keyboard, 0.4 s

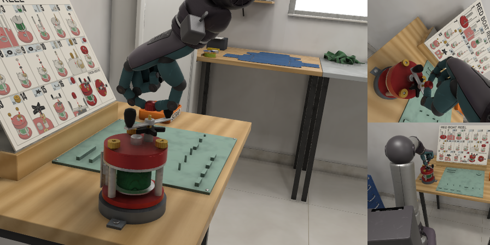R -36 183 646, 7 97 24, -97 0 26, 5, tips 18 32 106, 18 60 108, 6 45 63, -10 43 56, -22 42 51. Base. Camera 339, 3 29 96, 100 -8 0

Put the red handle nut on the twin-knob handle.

> f1 w1 x5
